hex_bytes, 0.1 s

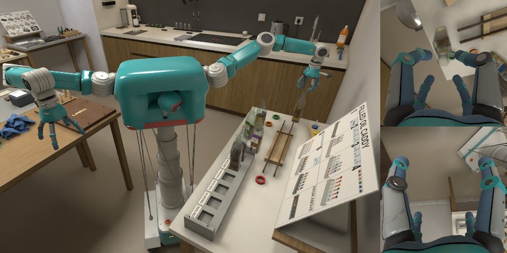R -483 487 668, 0 100 0, 99 0 17, 126, tips 0 -73 123, 72 0 123, 0 72 123, -72 0 123. L 655 554 1182, -7 100 3, -5 2 -100, 53, tips 0 33 123, 33 0 123, 0 -33 123, -32 0 123. Base. Camera 1627, -1 57 82, 100 2 0

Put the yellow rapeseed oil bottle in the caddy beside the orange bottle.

8008008008008008000008008008008008008008008008008008008007F07F8842800800800A068007BF8007C580080180083A7FB841800801800800800
